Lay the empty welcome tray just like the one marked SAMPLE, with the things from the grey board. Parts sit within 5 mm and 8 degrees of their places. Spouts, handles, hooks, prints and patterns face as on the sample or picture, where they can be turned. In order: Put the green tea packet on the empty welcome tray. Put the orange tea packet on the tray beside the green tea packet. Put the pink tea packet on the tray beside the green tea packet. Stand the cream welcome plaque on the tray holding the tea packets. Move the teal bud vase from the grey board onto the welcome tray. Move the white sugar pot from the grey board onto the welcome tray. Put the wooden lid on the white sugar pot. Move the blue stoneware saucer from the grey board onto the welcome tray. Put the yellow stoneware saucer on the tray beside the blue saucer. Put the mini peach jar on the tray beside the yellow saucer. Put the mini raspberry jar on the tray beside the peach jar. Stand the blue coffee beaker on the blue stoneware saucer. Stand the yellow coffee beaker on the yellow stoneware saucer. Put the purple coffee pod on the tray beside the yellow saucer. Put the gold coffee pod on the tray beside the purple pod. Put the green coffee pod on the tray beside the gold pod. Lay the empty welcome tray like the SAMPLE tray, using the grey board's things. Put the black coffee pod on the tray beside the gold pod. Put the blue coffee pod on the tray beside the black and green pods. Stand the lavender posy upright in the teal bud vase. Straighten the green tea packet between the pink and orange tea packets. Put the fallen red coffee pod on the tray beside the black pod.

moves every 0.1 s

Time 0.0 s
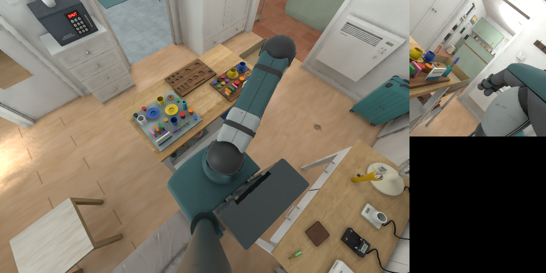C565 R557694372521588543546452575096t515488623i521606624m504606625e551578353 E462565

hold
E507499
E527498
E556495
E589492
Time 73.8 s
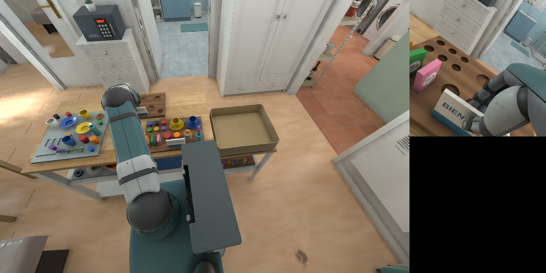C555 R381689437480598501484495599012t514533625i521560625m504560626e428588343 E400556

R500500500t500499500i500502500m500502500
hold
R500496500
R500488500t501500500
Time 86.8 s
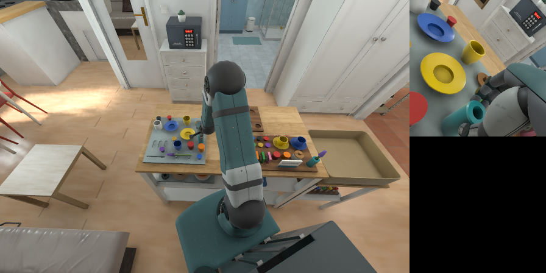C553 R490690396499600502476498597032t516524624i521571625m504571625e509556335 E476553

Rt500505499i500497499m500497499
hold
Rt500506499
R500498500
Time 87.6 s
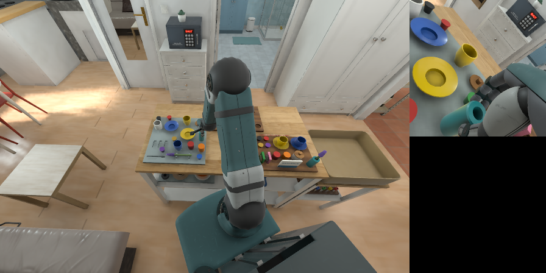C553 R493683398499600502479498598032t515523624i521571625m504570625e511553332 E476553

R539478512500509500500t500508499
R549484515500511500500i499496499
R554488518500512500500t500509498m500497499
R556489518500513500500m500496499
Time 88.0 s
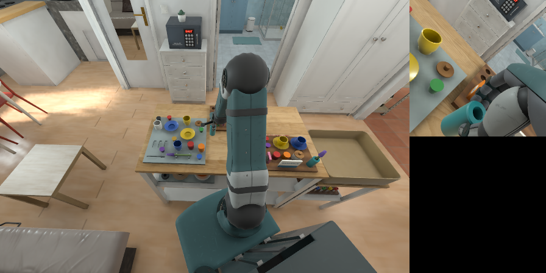C553 R512676404500600502494498600032t515524625i521571625m504571625e520549329 E476553

R557489518500512500500i500496500
R557488518500512500500
R557488518500511499500
R557488518501511499500
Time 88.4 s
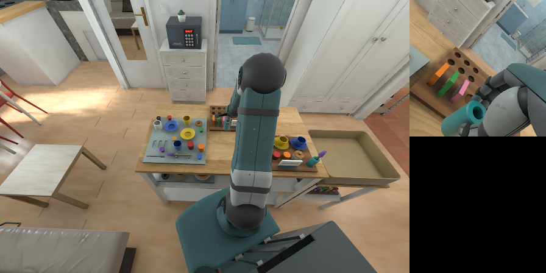C553 R534672411500600502511498599032t515524624i521571625m504571625e528549329 E476553

R557489517501511500500
R556489517500511500500
R556489517500510500500
R556488517500509499500
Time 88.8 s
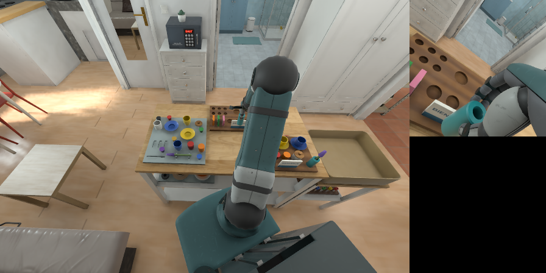C553 R556668418500600502526498597032t515524624i521571625m504571625e537551330 E476553

R556488517501509499500
R556489517501509499500
R556492517500508500500
R555498517500508500500
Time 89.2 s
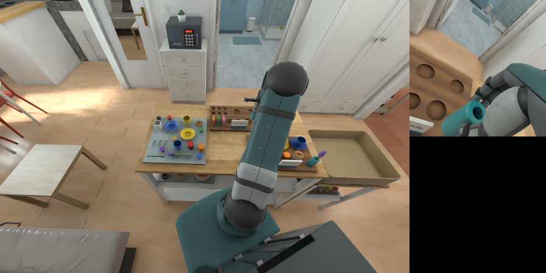C553 R579664426500600502537498593032t515524624i521571625m504571625e545555332 E476553

R548514515501507500500
R538531511501505499500
R523544506
R511548502
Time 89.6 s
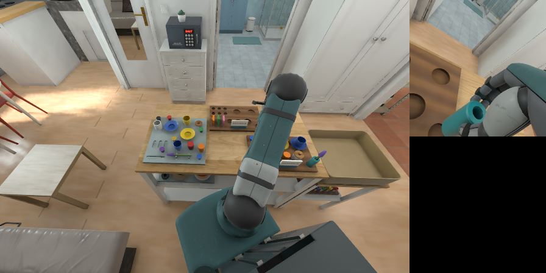C553 R592677430501600502543498590032t515524624i521571625m504571625e553566339 E476553

R502540500
R500527499
R500512500
hold
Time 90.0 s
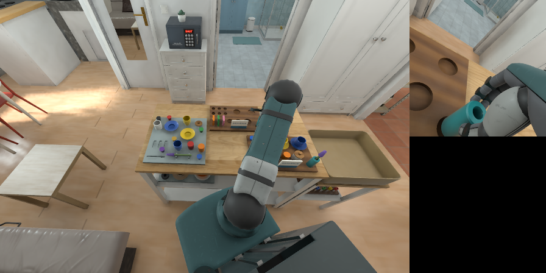C553 R592687430501600502542497590032t515524624i521571625m504571625e556574343 E476553

hold
hold
hold
R498501499500501501500
R497503499501502502500
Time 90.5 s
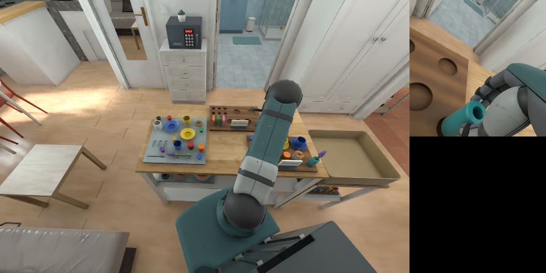C553 R592687430501600502543497590032t515524624i521571625m504571625e556574343 E476553

R498505499
R499507500
R500509500
R500508500
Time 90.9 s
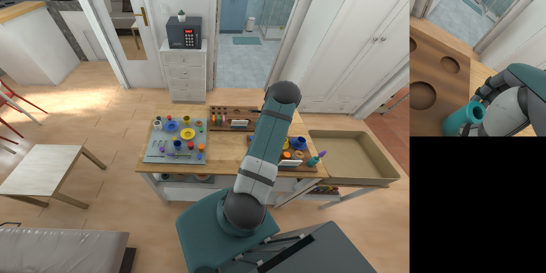C553 R591690430500600503544497590032t515524624i521571625m504571625e556576344 E476553

R500505500
hold
hold
Rt500504499i500497499m500498499
Rt501500500i500501500m500500501
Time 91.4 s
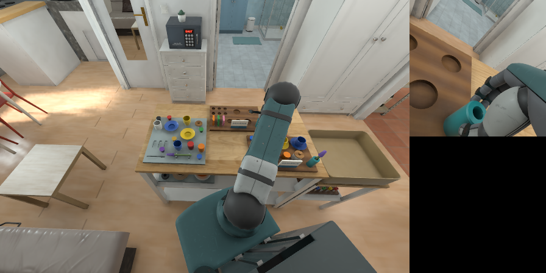C553 R591691430500600503544497590032t515524624i521571625m504571625e556576344 E476553

Rt500498500i500503500m500502500
Rt500496500i500505500m500505500
hold
Rt500497500i500502500
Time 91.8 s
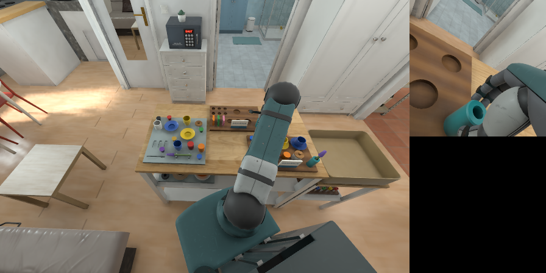C553 R591691430500600503544497590041t515520624i521576625m504575626e556577344 E476553

hold
Ri500499500
R500496500m500499500
R500488500
R497478500
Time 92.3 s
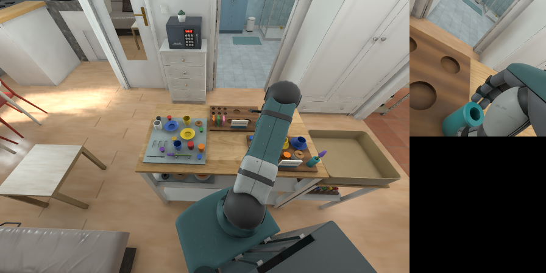C553 R591688429500600503544497590041t515519624i521575625m504575625e556575344 E476553

R490471499500499500500
R476475499500496500500
R460487498500493500500
R448498498499491500500t500492500i500508500m500508500
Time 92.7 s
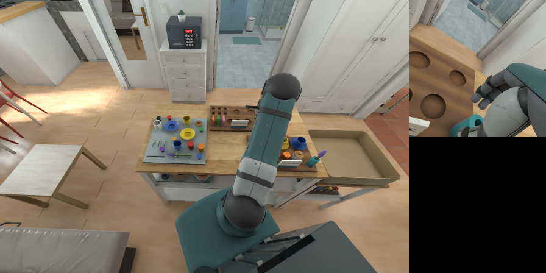C553 R580680429500600503538497592041t515519624i521575625m504575625e551567341 E476553

R442503497499490500500
R440503497500490500500t500493500
R440503497500490500500
R439502498500490500500
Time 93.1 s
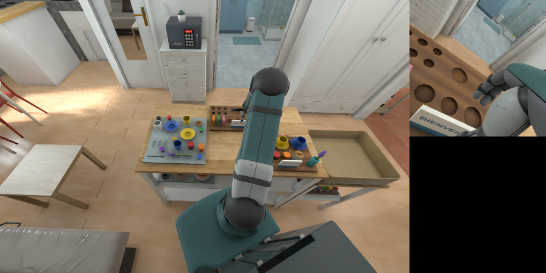C553 R556681428500600503524497597056t515511624i521583625m504583626e541563341 E476553

R439503498500489500500
R439503498499489500500
R439502498499489500500
R439502498500489500500
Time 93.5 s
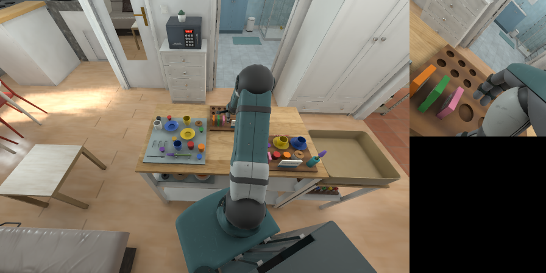C553 R532682427500600502509498600057t515511624i521583625m504583626e531562341 E476553

R438503497500489500500
R438503497500489500500
R439503498500489500500
R439503498500489500500
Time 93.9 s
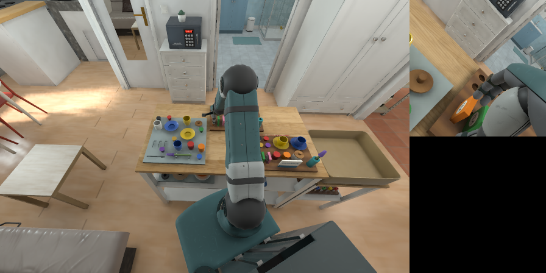C553 R508684426499600502493498600057t515511624i521583625m504583626e520562342 E476553

R439503497500489500500
R439502496500489500500
R439502496500489500500
R439503497500489500500
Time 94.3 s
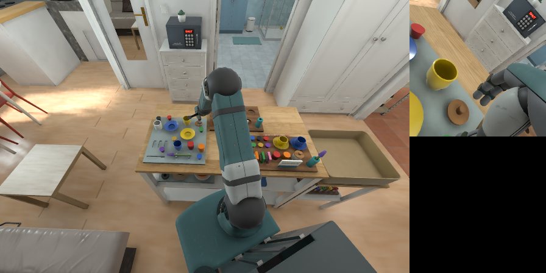C553 R487685425499600502479498598057t515511624i521583625m504583626e509564342 E476553

R439503497500489500500
R439503497500490500500
R440503496500490500500
R439502496500490500500
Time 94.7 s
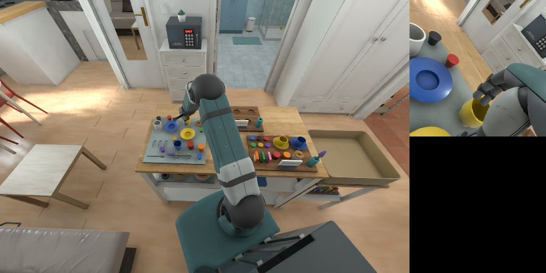C553 R460686424499600502463498593057t515511624i521583625m504583626e499569342 E476553

R439502496500490500500
R439502497500491500500
R440503497501491500500
R441503496501491500500
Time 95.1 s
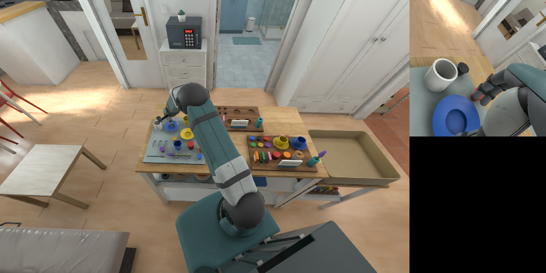C553 R436687423499600501450498587057t515511624i521583625m504583626e488575342 E476553

R443503496500492500500
R452502497500494501500
R465501497500495501500
R480500498
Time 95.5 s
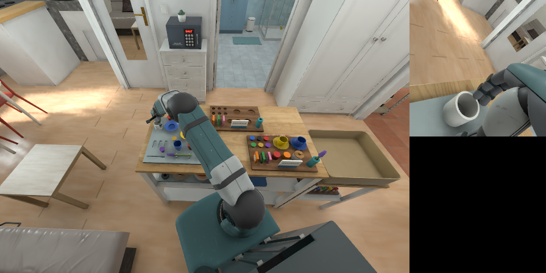C553 R419688422499600501443499582057t515511624i521583625m504583626e480583341 E476553

R490499499
hold
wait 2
R501500500
hold
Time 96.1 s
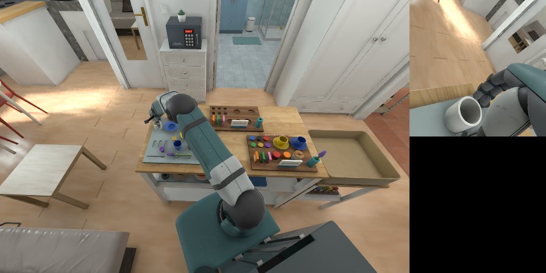C553 R417688422499600501443498582057t515511624i521583625m504583626e479584341 E476553

R502500500
hold
hold
hold
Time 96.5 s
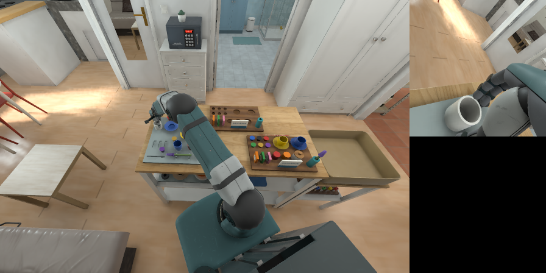C553 R418688422499600501443498582057t515511624i521583625m504583626e479584341 E476553

B503500500
B512500500
R500501501 B520500500
B519500500
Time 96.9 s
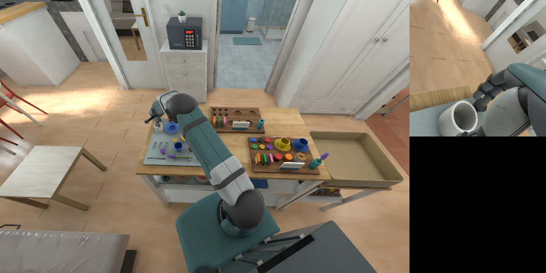C553 R418688422499600501443498582057t515511624i521583625m504583626e479584340 E476553

hold
hold
hold
hold
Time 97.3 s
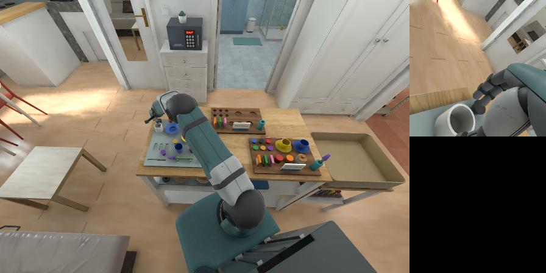C552 R418688422499600502443498582057t515511624i521583625m504583626e479584341 E476553

hold
hold
hold
hold
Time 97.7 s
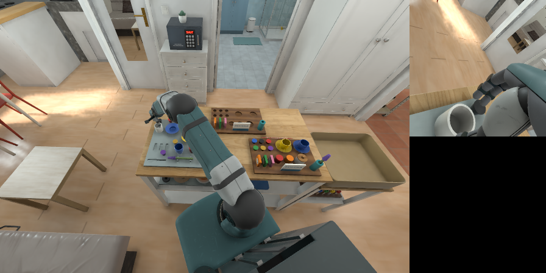C553 R418688422499600501443498582057t515511624i521583625m504583626e479584341 E476553

R500505500500500500500
R500509499
R500514499
R500516500
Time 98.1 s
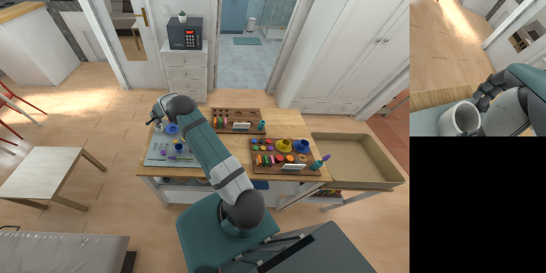C553 R418692422499600501443498582057t515511624i521583625m504583626e478586341 E476553

R500515500
R500512500
R500507500
hold
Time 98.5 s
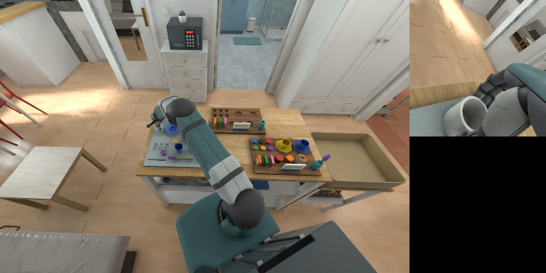C553 R418696422499600501443498582057t515511624i521583625m504583626e478590342 E476553

hold
Rt500506500i500495500m500495500
hold
Ri500495500m500495500
Rt500504500i500495500m500495500
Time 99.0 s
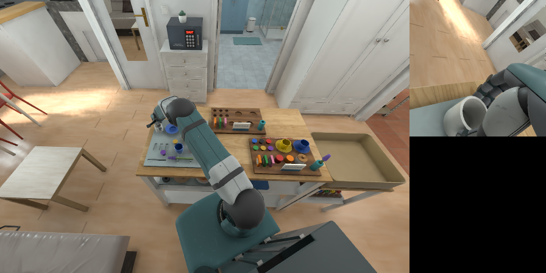C553 R418696422499600501443498582048t515515624i521578625m504577626e478590342 E476553

Rt500499500i500501500m500494500
Rt500501500i500499500m500499500
Rt500506499i500497499
Rt500510499i500495499m501499499
hold
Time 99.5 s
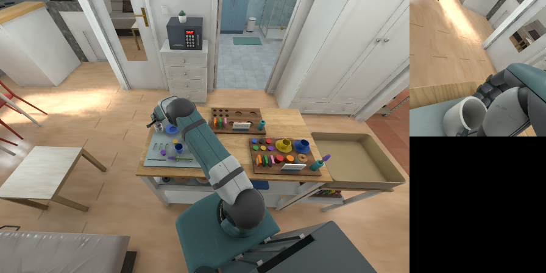C553 R418696422499600501443498582047t515515624i521578625m504577626e478590342 E476553

Ri500495500m500496499
Ri500494500
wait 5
R499499500
hold
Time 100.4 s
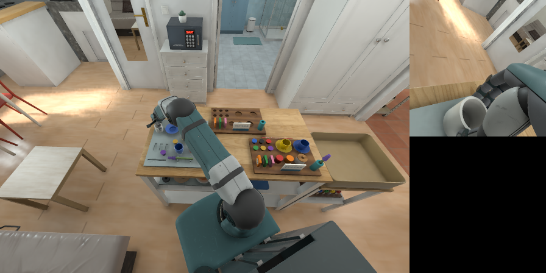C553 R418696422499600501443498582046t515516624i521577625m504576625e478590342 E476553

hold
hold
R501492500
R501482500
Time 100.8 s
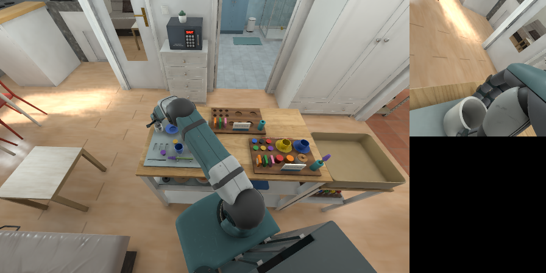C553 R417696422499600501443498582046t515516624i521577626m504576625e478589342 E476553

R505467500
R511457500500501500500
R526458502500503500500
R540466504500506500500
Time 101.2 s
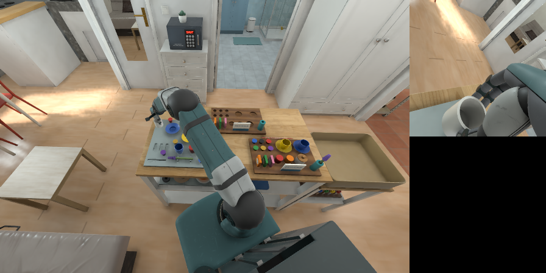C553 R423681422499600502445498583046t515516624i521577626m504576625e482577339 E476553

R551480505499508500500
R556491505499509500500t502509499m501499499
R559499505500509500500
R560501506500509500500
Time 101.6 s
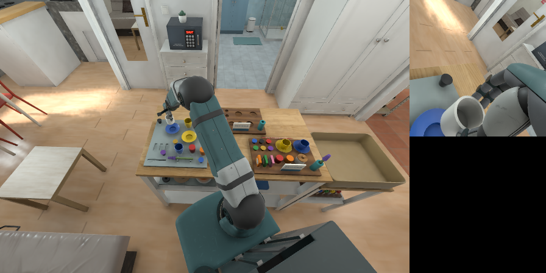C553 R441675423498600502454498589045t515516624i522577626m504575625e492567338 E476553

R560501506500510500500
R560501506499510500500
R561501506499510499500
R561501506500510499500
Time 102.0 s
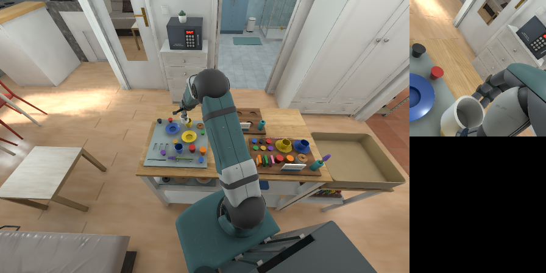C553 R468676426499600502468498595045t516516624i522578626m504575625e502563339 E476553

R561500506500510500500
R561500505500511500500
R560501505500511500500
R561501506500511500500
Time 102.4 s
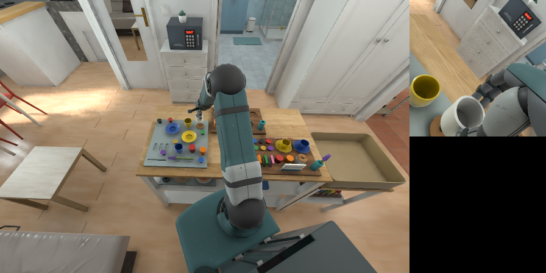C553 R492676428499600502483498598045t516516624i522578626m504575625e512560339 E476553

R561501506500511500500
R561501506500511500500
R560501505500511500500
R561501505500511500500
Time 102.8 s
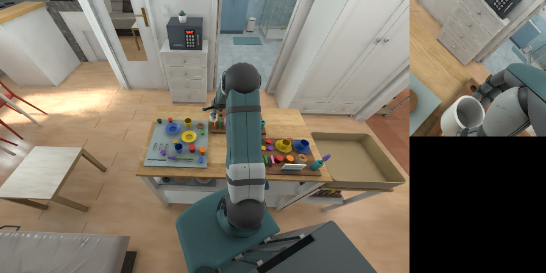C553 R515677430499600502499498600045t516516624i522578626m504575625e522560340 E476553

R561500505500511500500
R561500505500511500500
R560501505500510500500
R561501504500510499500
